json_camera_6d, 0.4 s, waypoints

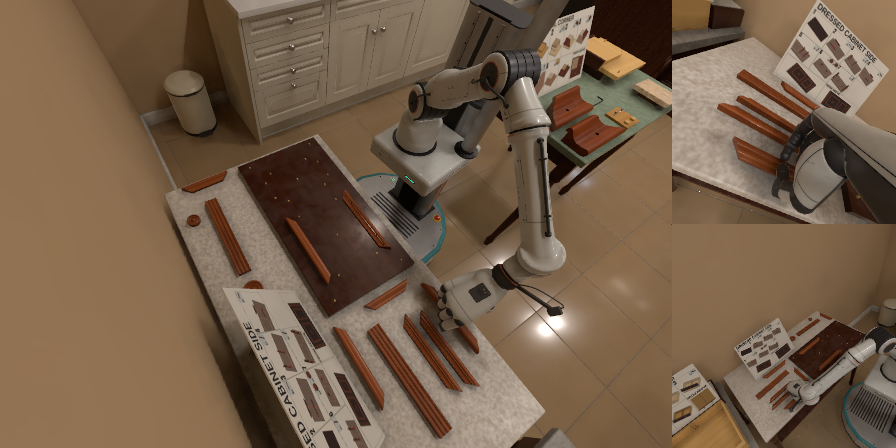R 323 266 865, -8 51 86, -90 34 -28, 0, tips 24 51 155, 26 79 158, 9 61 96, -14 57 86, -30 57 77. Base. Camera 873, 7 -51 -86
{"arm": {"position": [0.323, 0.266, 0.865], "rotation": [0.439, 0.787, -0.433, -0.895, 0.343, -0.285], "gripper": 0.000, "thumb": [0.024, 0.051, 0.155], "index": [0.026, 0.079, 0.158], "middle": [0.009, 0.061, 0.096], "ring": [-0.014, 0.057, 0.086], "little": [-0.030, 0.057, 0.077]}, "base": [0.000, 0.000, 0.000]}

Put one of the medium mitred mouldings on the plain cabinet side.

{"arm": {"position": [0.283, 0.210, 0.848], "rotation": [0.280, 0.832, -0.479, -0.957, 0.206, -0.202], "gripper": 0.000, "thumb": [0.025, 0.060, 0.151], "index": [0.028, 0.069, 0.153], "middle": [0.009, 0.062, 0.090], "ring": [-0.015, 0.059, 0.080], "little": [-0.030, 0.058, 0.073]}, "base": [0.000, 0.000, 0.000]}
